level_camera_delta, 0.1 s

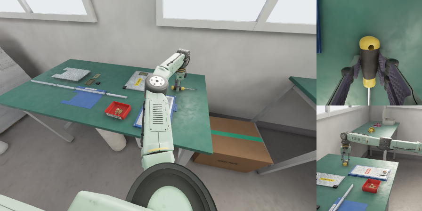R 151 510 671, 0 100 0, 6 0 100, 32. Base. Head 13 47. Camera 531, 0 73 68, 100 0 0

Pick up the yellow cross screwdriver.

R499482500500500500468 B500500500
